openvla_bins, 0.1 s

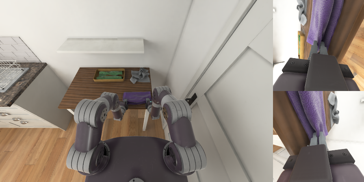R 108 88 974, -16 -45 88, 0 -89 -46, 9. L -104 98 965, 16 -43 89, -1 90 44, 12. Base. Head 0 52. Camera 845, 0 -61 -79

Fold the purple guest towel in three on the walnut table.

128 130 128 128 128 128 20 128 129 127 128 128 128 25 128 128 128 128 128
